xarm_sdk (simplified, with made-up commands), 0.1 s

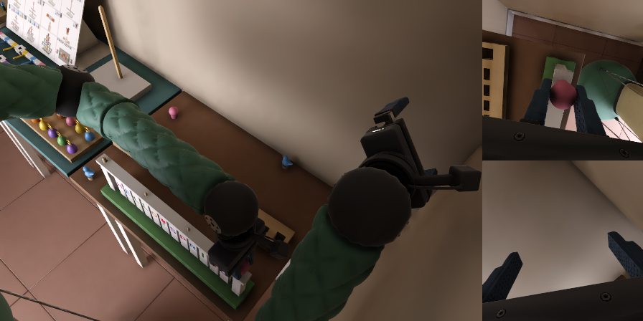R 705 -358 498, 95 -1 -32, -21 -77 -61, 110. L 475 -225 193, -1 -18 -98, -100 0 1, 29. Camera 257 -351 919, 47 33 -82, 63 -78 5
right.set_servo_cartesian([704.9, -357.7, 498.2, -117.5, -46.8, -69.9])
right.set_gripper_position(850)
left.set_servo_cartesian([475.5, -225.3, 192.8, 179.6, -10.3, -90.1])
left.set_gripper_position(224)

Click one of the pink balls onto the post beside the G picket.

right.set_servo_cartesian([705.0, -357.1, 498.4, -117.5, -46.9, -69.9])
left.set_servo_cartesian([475.7, -225.6, 173.4, 179.8, -10.4, -90.2])
left.set_gripper_position(0)
